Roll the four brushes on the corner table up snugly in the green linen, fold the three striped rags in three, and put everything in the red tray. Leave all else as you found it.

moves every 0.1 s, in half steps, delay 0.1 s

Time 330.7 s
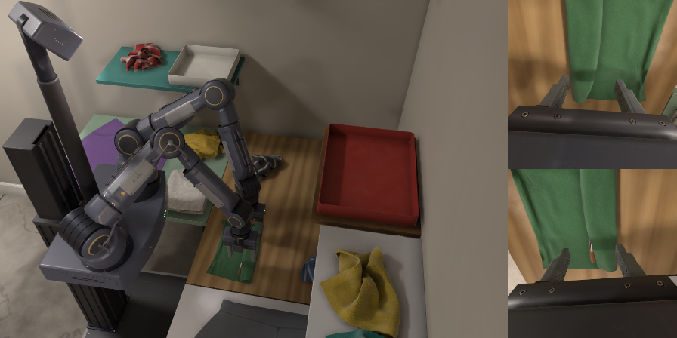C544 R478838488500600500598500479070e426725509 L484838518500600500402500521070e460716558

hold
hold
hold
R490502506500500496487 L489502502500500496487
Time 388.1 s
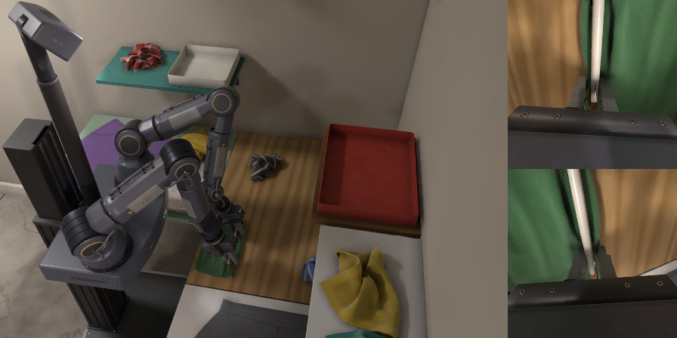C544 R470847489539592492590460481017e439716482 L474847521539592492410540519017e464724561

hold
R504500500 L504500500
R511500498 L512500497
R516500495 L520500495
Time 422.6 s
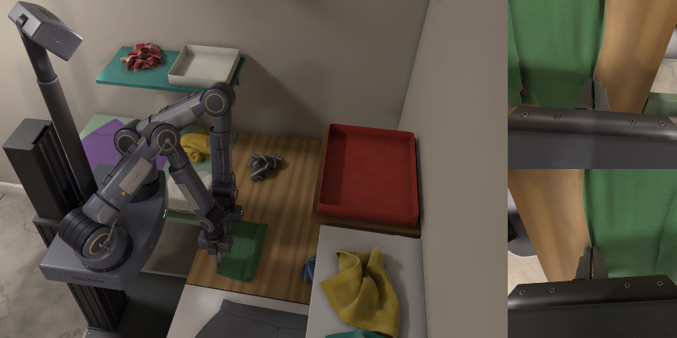C544 R456849493503600499598497479002e421722511 L464849525503600499402504521001e461717552

hold
hold
L497502499500500500506
hold
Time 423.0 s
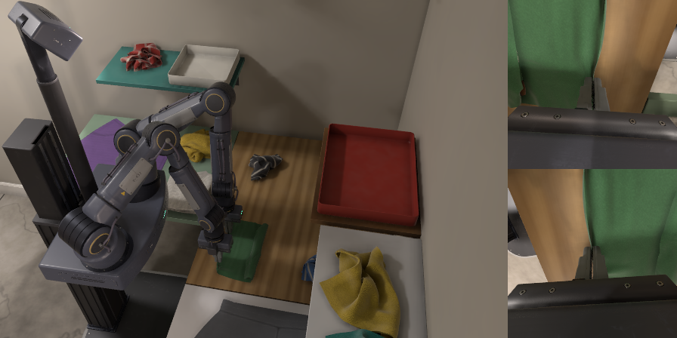C544 R456849493503600499598497479002e421722511 L464849525503600499402503521002e461717553

hold
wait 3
R499492498501500497500 L499492498
R499482498 L500482500499500498500
R501472497499500498500 L500472500500500496500
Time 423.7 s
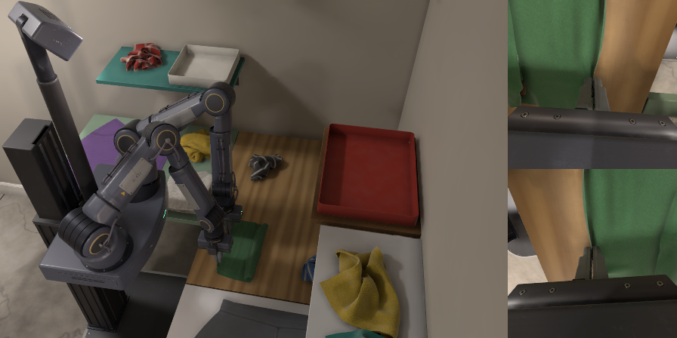C544 R456848493503600499598497479002e421721511 L464849525503600499402503521002e461716553

R503468498498500497500 L502468499
R508462498500500496500 L507462496501500497500
R511458495500500496500 L511458495500500496500
R517456494500500496500 L517456494
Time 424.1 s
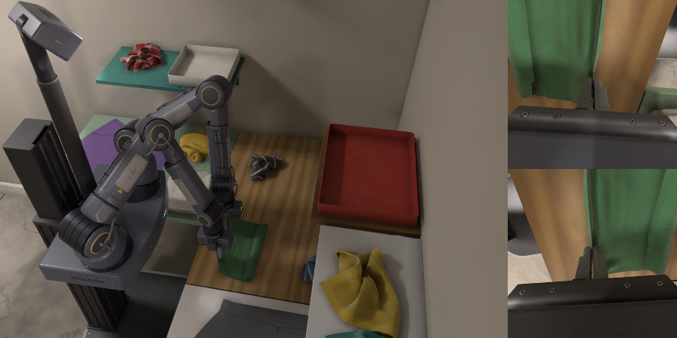C544 R457842493506600499598494479002e417717512 L465842525506600499402506520002e458711555

R522456494500500496500 L522456494498500497500
R525460494 L525462494
R525466494499500498500 L524468493
R524472493 L524472493
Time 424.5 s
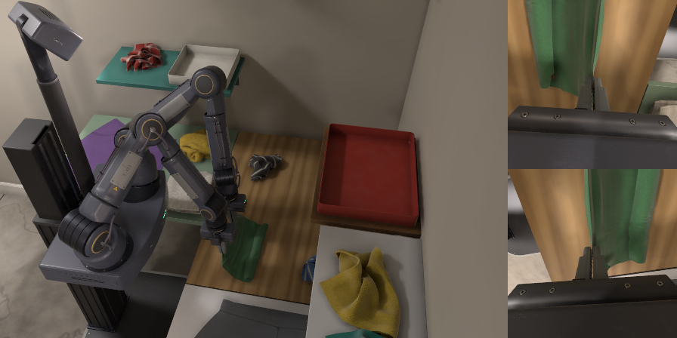C544 R462833492508600499598492480002e413712511 L470833524508600498402508520002e453706561

R524476493 L524474493
R526478493 L526478493
R528480492 L526480493
R528484492501500502500 L528484492
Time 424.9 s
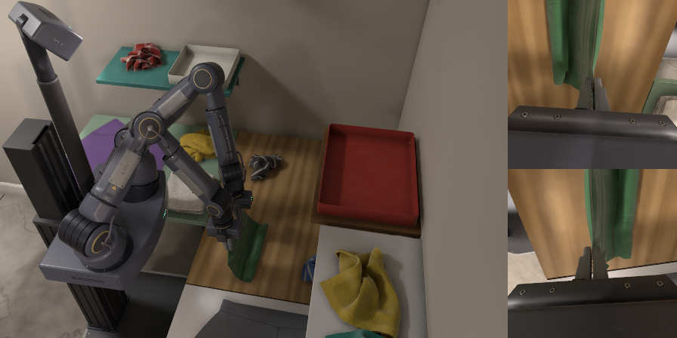C544 R468827491508600498597491479002e413712511 L475828523508600498402508520002e452705565

R530486491 L530486491
R532488490501500502500 L532488490501500502500
R532490490499500503500 L532488490502500503500
R534492491500500504500 L534490491
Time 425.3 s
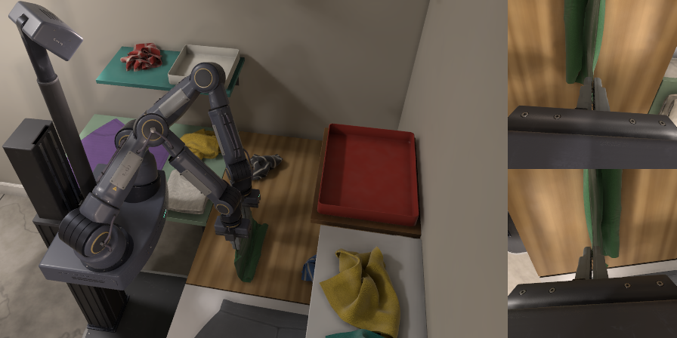C544 R474825489507600499598493479002e416713509 L482825522507600498402508520002e453706566

R533496492 L534494491501500502500
R534498491501500502500 L534500491500500504500
R534502491502500503500 L533502492500500504500
R534506491502500503500e536518478 L534506491502500503500
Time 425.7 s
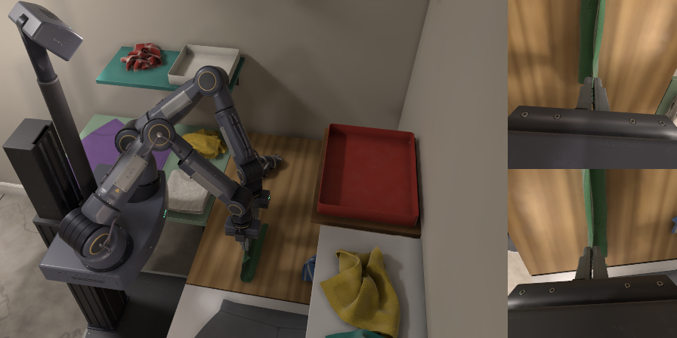C544 R482824488505600499598495479002e421716508 L490824520504600499402505520002e456710566

R534510491502500503500 L534508491502500503500
R533510492502500503500 L532510490500500504500
R530512491500500504500 L533512492
R530516491500500504500 L531514493502500503500
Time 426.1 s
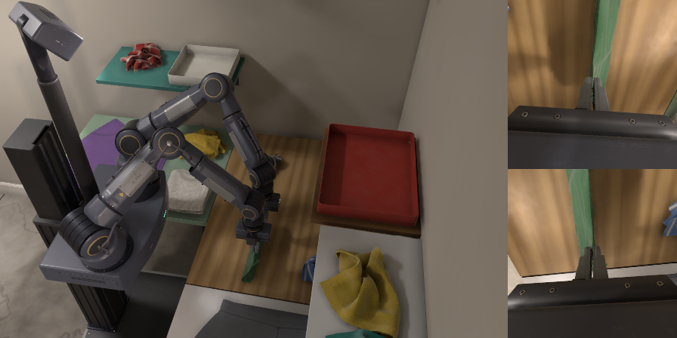C544 R490826486501600500598499479002e428720504 L497826518501600500402501520002e459716565

R528518492501500506500 L528518492501500506500
R526522493501500506500 L527522491501500506500
R525524494503500505500 L525524494501500506500
R522526494503500505500 L520524495
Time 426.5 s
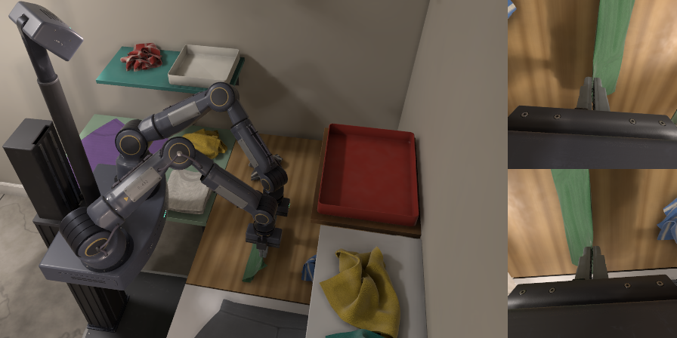C544 R496830485497600500598503480002e435727500 L504830517497600500402497520002e464723562

R519526493501500506500 L519526496502500503500
R514524496500500504500 L514524496503500505500
R510522497500500504500 L511522495501500506500
R508520498503500505500 L508522498501500506500
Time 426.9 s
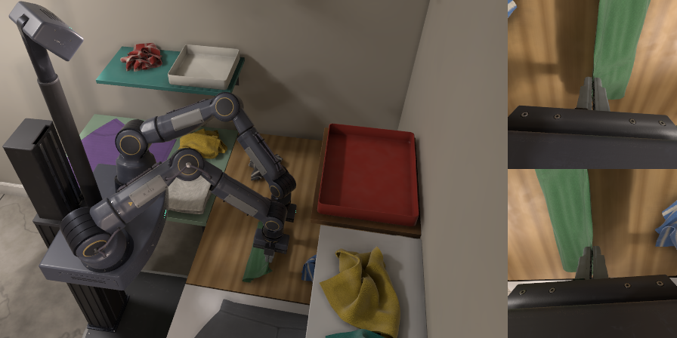C544 R501836484492600501598508480002e440735497 L509836516493600502402493520002e467731559

R505522497503500505500 L506522499501500506500
R505520497501500506500 L505520497501500506500
R503520498501500506500 L503518498501500506500
R503520498501500506500 L503520498501500506500
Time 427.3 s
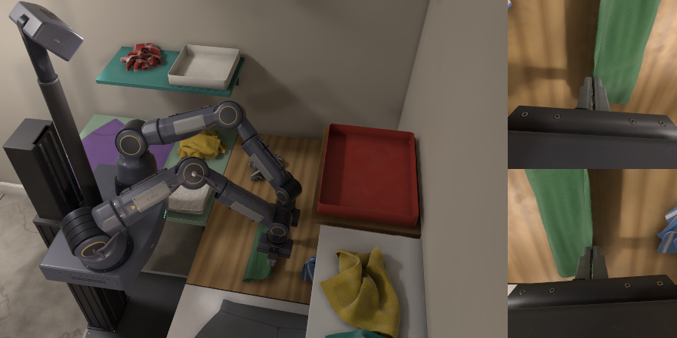C544 R503840483488599503597512480002e444741494 L510840516488599502403488520002e469737557

R502520499501500506500 L502520499500500504500
R502522499501500506500 L501522497501500506500
R501520497501500506500 L502520499501500506500
R499516498501500506500 L499516498503500505500
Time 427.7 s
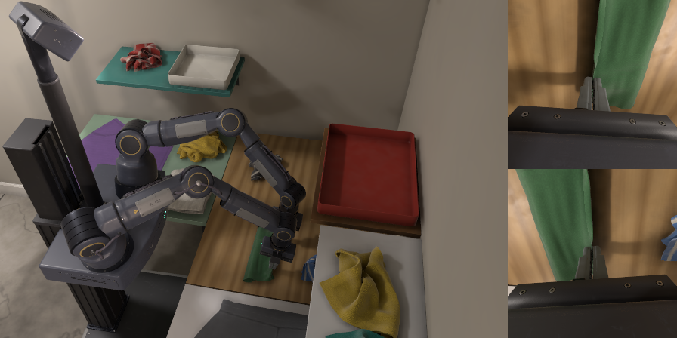C544 R504845483483599503596517480002e447747491 L511845516483599503404483520002e470743555

R499510498 L499508498502500503500
R497504499501500502500 L499502498
R497500499 L497500499499500503500
hold
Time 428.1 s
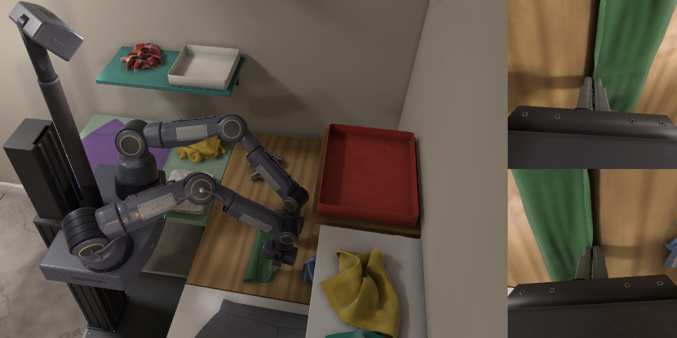C544 R504848483480598504596520480002e448751488 L512848515480598504404480520002e471747553

L497498499500500500500
L497498499
hold
R499498498500500500510 L500498500500500500510
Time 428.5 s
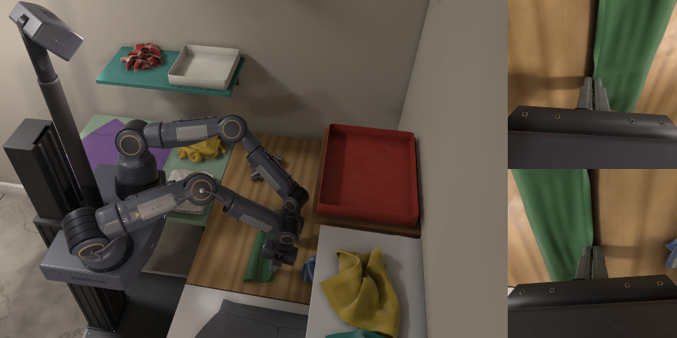C544 R504848483480598504596521480002e448751488 L511848515480598504404479520002e471747553

R501498497500500496505 L502498499500500496505
R501498497498500492507 L502498499499500491507e500498512
R502498499498500489500 L502498499498500489500
R504498500498500489509 L503500498497500488509
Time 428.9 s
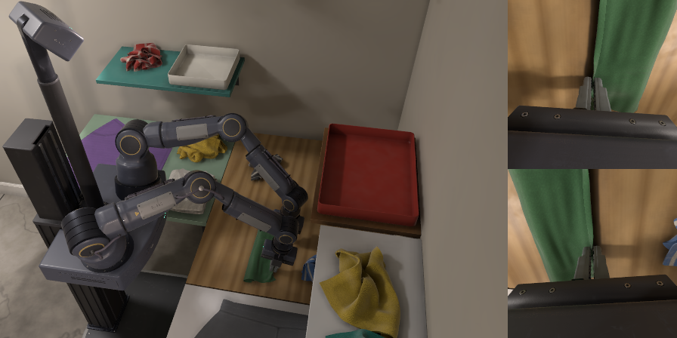C544 R504848483483599503596517480004e447750489 L512848515484599504404483520004e471747554

R503498498498500489500 L503498498497500488500
R502498499498500489500 L502498499498500489500
R500498500498500492500 L499498498498500492500
R499498498499500494500 L499498498499500494500
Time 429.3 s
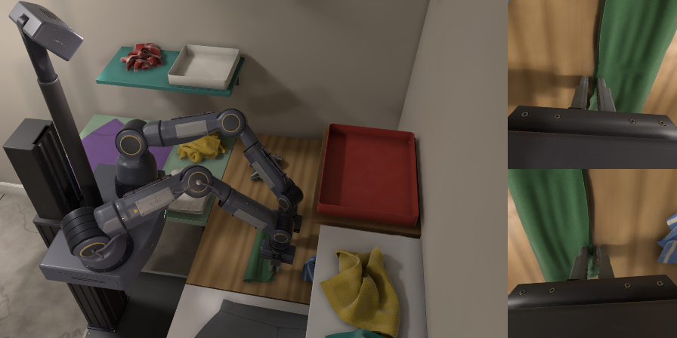C544 R505848483491600502597509480013e446747492 L513848515492600502403491521013e470744556

R499498498499500494500 L499498498500500496500
R499500498499500494500 L499498498500500496500
R503500498 L503498498
R510498497501500497500 L511498498499500498503
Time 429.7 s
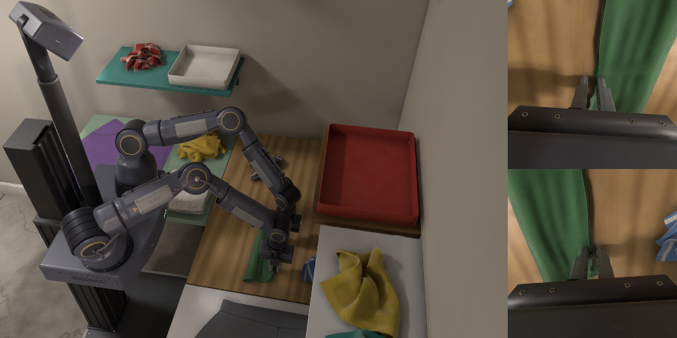C544 R506848483495600501598505480013e444745494 L513848515495600501402495520013e470742557

R516498495 L516500495499500498500
R517498494499500498505 L516498495501500497505
R514490496498500497500 L513488494500500496500
R508480498499500494509 L510480497499500494507
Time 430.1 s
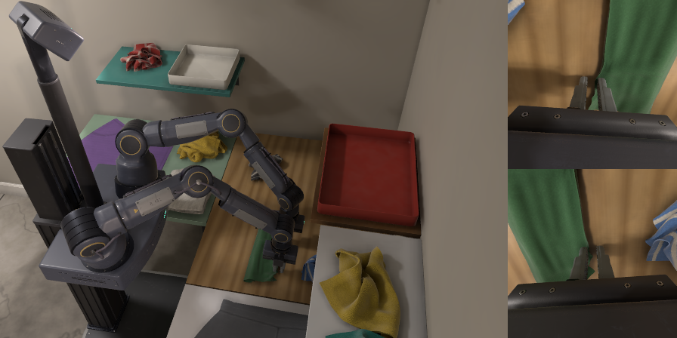C544 R509848482496600501598504480013e446747493 L517848514496600501402496521018e470744556

R505472497 L506474499499500494500
R503474498500500496500 L503474498500500496500
R502484499 L502482499
hold
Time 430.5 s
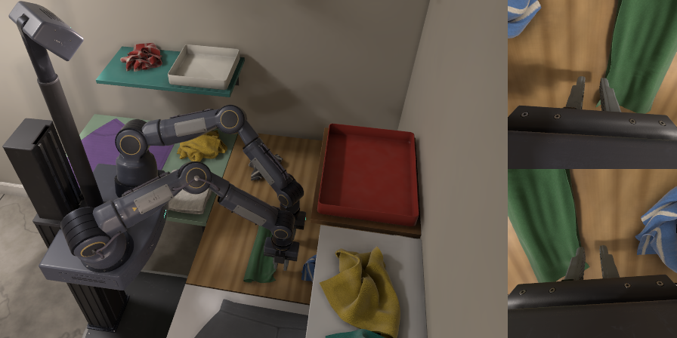C544 R511843482500600500598500479022e445744493 L519843514500600500402500521022e469740556

L497498499
hold
R493496497500500500507 L494498501500500500507
R473492491 L477492516
R448486484500500500514 L459486532500500500514
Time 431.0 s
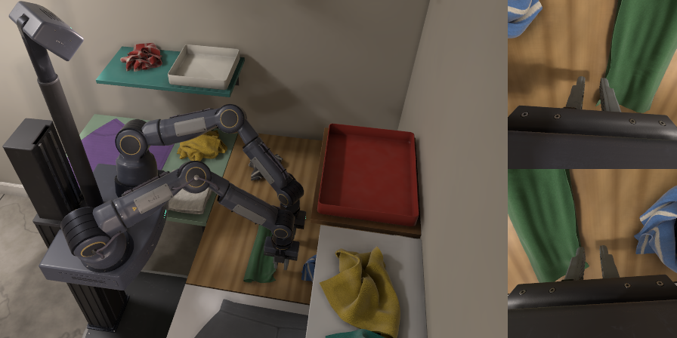C544 R511843481499600500598500479022e444743494 L518843514500600500402500521022e469739557

R435484481 L448482541
R436484480500500500521e479450508 L448484538500500500507
R438486479 L448486538
R436484480500500500507 L448484538500500500507
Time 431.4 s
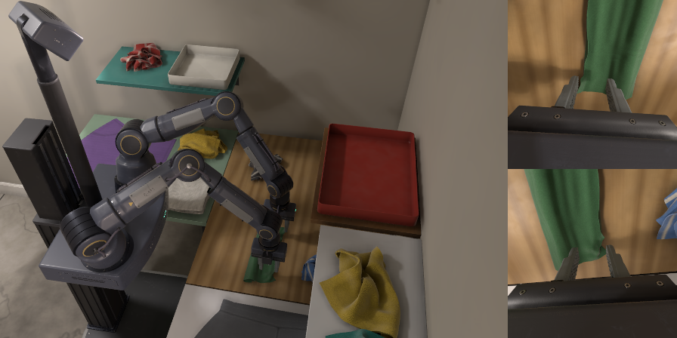C544 R499840478500600500598500479043e440733497 L509840522500600500402500520043e466730564

R436484480 L448484541
R439484481 L450486537
R461490486 L467490522
R485496495
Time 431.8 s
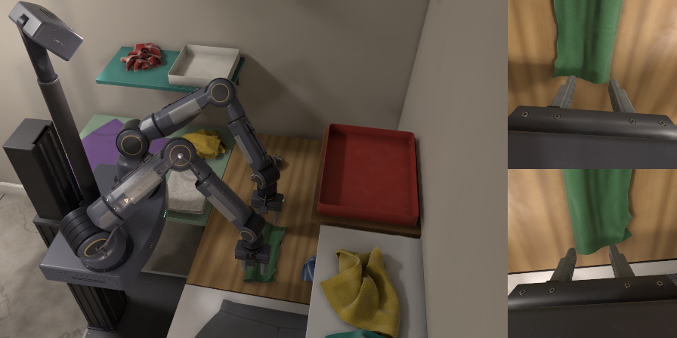C544 R486837474500600500598500479050e435724498 L498837530500600500402500520050e461722571

hold
hold
R499512505 L495510489
R499524510501500497500 L493522481501500497500
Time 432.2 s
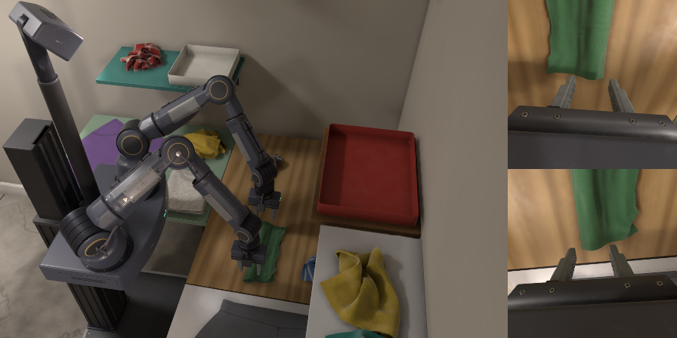C544 R485836473500600500598500479050e434723498 L497837531500600500402500520050e461721572

R499528510 L493528481
R500526507499500498500 L495526484
R500524504499500498500 L495524489499500498500
R498520501 L498518497
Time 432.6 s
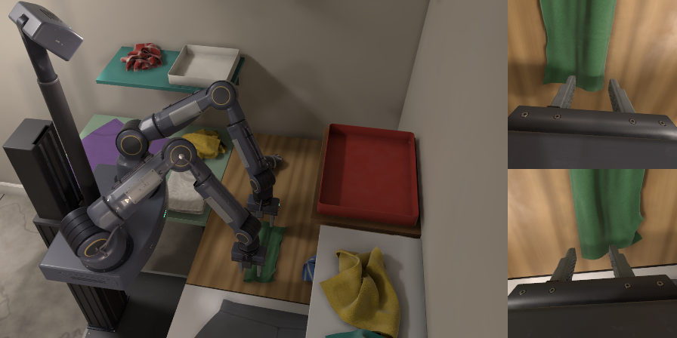C544 R485842475501600500598499479050e435726499 L496842528501600500402501520050e463724568

R497516499 L497516499
R497514499 L497514499
R499514498 L499514498
R499510498499500498500 L499510498
